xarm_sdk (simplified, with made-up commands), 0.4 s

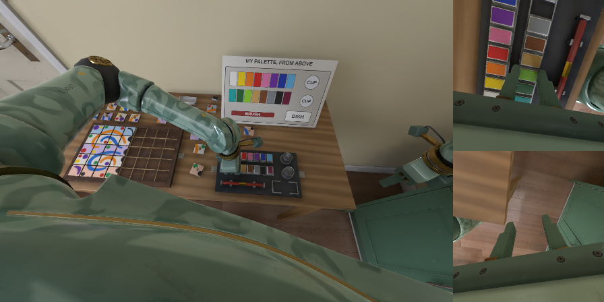R 421 -397 107, 0 -1 -100, 64 -77 1, 44. L 346 55 30, 6 -23 -97, -97 -24 0, 29. Base. Camera 118 20 582, 44 15 -88, 31 -95 0
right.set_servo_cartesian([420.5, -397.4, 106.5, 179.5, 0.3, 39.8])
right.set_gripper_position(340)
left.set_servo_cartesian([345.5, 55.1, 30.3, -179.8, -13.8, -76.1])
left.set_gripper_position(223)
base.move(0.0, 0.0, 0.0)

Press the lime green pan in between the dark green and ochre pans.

right.set_servo_cartesian([420.4, -397.2, 106.5, 179.5, 0.3, 39.8])
left.set_servo_cartesian([345.7, 55.8, 32.8, -179.8, -13.8, -76.1])
left.set_gripper_position(339)
base.move(0.0, 0.2, 0.0)
